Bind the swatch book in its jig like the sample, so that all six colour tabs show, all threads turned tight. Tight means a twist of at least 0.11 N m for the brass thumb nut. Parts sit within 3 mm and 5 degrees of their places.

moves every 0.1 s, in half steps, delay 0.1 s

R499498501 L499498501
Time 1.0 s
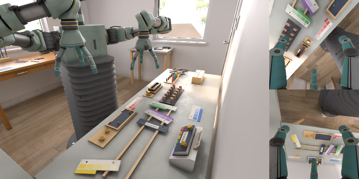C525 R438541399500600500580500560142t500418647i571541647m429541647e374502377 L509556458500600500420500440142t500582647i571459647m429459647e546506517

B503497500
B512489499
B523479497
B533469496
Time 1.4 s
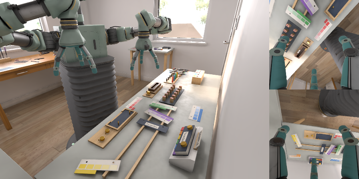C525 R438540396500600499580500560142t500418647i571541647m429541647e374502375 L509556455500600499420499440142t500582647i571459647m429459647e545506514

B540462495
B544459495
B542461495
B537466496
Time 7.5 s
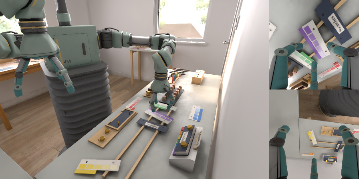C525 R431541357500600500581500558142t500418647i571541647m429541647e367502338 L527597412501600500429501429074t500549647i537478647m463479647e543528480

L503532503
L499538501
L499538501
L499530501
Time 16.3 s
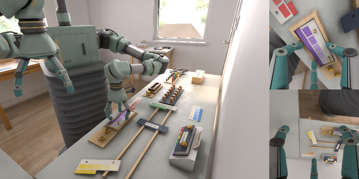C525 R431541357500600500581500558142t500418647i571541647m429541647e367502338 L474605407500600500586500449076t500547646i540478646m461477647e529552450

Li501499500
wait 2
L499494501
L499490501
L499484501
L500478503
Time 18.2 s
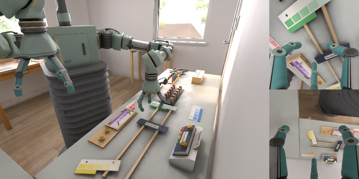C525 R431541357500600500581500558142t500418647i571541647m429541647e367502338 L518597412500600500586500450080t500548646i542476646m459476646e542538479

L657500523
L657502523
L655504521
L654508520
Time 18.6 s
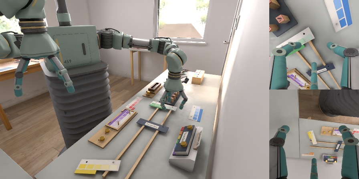C525 R431541357500600500581500558142t500418647i571541647m429541647e367502338 L546597416499600500587501450080t500548646i542476646m459476646e543535486

L643512520
L610514515500498497500
L572514511
L535510505
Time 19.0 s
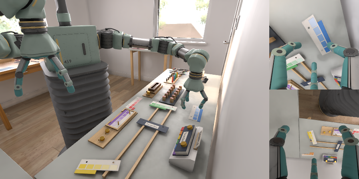C525 R431541357500600500581500558142t500418647i571541647m429541647e367502338 L571600419499600500587501451080t500548646i542476646m459476646e543534484

hold
hold
hold
hold
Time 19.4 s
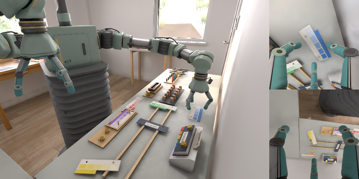C525 R431541357500600500581500558142t500418647i571541647m429541647e367502338 L576601419500600500587500451080t500548646i542476646m459476646e543534482

hold
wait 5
L494508500500502500500
L493520499
L494532497
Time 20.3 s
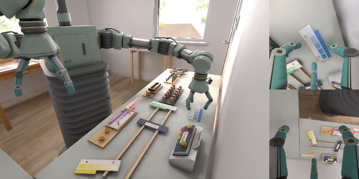C525 R431541357500600500581500558142t500418647i571541647m429541647e367502338 L575602419500600500587500451080t500548646i542476646m459476646e543534482

L494534497
L496530499
L494524500
L496516501
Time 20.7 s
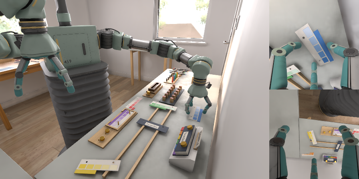C525 R431541357500600500581500558142t500418647i571541647m429541647e367502338 L575608419500600500587500450080t500548646i542476646m459476646e542538481

L499508501
L499504501
hold
hold
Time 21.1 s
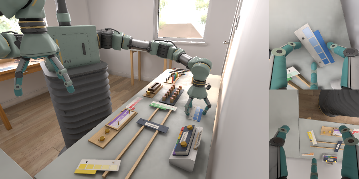C525 R431541357500600500581500558142t500418647i571541647m429541647e367502338 L575610419500600500587500450080t500548646i542476646m459476646e542539480

Lt500496500i496502500m503502500
Lt500495500m504503500
Lt500495500
Lt500495500i496503500
Lt500495500m504503500
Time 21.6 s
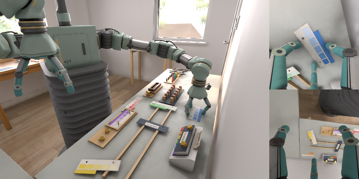C525 R431541357500600500581500558142t500418647i571541647m429541647e367502338 L575610419499600500587500450076t500545646i541476646m460477646e542539480

Lt500495500i496503501
Lt500495500i496502501m504503501
Lt500495500
Lt500495500i496502500m499500500
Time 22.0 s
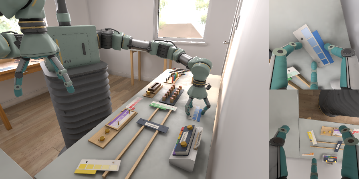C525 R431541357500600500581500558142t500418647i571541647m429541647e367502338 L575609419500600500587500451070t500540647i539477646m462478646e542539480

Lt500495500
Lt500495500i496503500m499500500
Lt500495500i496503500
Lt500495500i500501500
Lt500495500
Lt500497499i497503500m503502500
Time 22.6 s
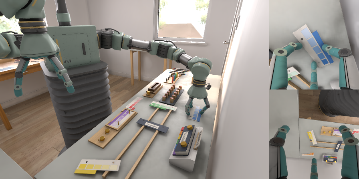C525 R431541357500600500581500558142t500418647i571541647m429541647e367502338 L575609419500600500587500451067t500534647i539476647m462477647e542539480

L496504501501500501500t500494498i492506499m507505499
Lt500491497i488509498m512508498
Lt500490497
L497504503
Li494508498
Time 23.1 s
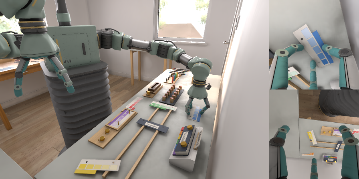C525 R431541357500600500581500558142t500418647i571541647m429541647e367502338 L575609418500600500587500451058t500534647i531477646m469477646e542539480

hold
hold
L496496504
L496488504
L497476503
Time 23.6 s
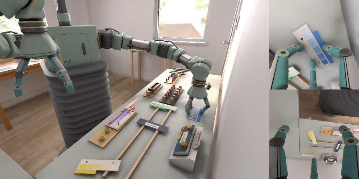C525 R431541357500600500581500558142t500418647i571541647m429541647e367502338 L575609419500600500587500450057t500535647i530478646m470478646e542539480

L496460501500502500500
L483446500500512500500
L463440500500530500500
L425444495500566500500
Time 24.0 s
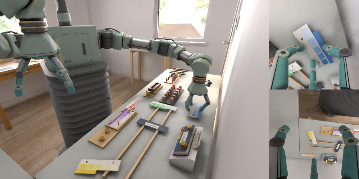C525 R431541357500600500581500558142t500418647i571541647m429541647e367502338 L574603419500600500585500447057t500535647i530478646m470478646e543536482

L390458493500600500500
L359474490500626500500
L347486490501638501500
L342494490501642501500
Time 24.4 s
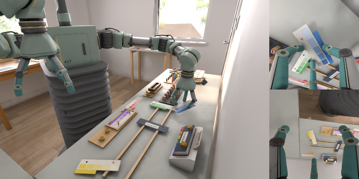C525 R431541357500600500581500558142t500418647i571541647m429541647e367502338 L559597418500600500551500414057t500535647i530478646m470478646e544531487

L342496490501644501500
L342498490500644503500
L342498490500644503500
L343498491500642503500
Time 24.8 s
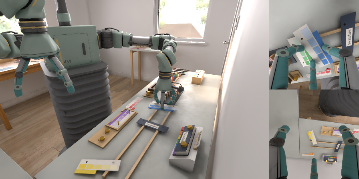C525 R431541357500600500581500558142t500418647i571541647m429541647e367502338 L529597416500600500459500409057t500535647i530478646m470478646e544529485

L343498491500642500500
L345498490500642500500
L345500490500642500500
L346500491501640501500
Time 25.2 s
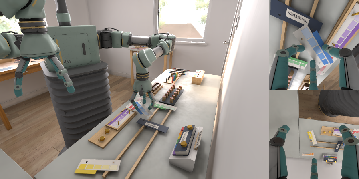C525 R431541357500600500581500558142t500418647i571541647m429541647e367502338 L502597414501600500404501471057t500535647i530478646m470478646e542527472

L354502492501632501500
L387502493500602503500
L424504496500568503500
L462502501500534503500
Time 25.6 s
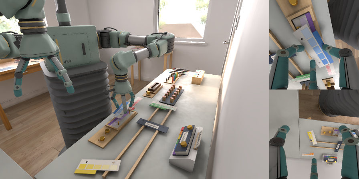C525 R431541357500600500581500558142t500418647i571541647m429541647e367502338 L479598412501600500409500542057t500535647i530478646m470478646e536524452

L486500503500514500500
L497498503500504500500
hold
hold
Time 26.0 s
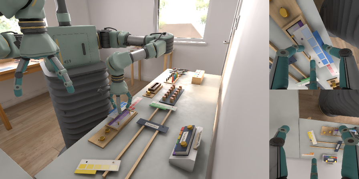C525 R431541357500600500581500558142t500418647i571541647m429541647e367502338 L476598412500600500414500551057t500535647i530478646m470478646e534524448

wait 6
L500500503
hold
hold
hold
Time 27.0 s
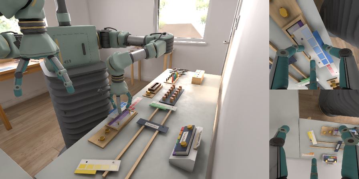C525 R431541357500600500581500558142t500418647i571541647m429541647e367502338 L476598412500600500414500551057t500535647i530478646m470478646e534524448

L503500497
L506500489
L514504475
L519506462
L517506463
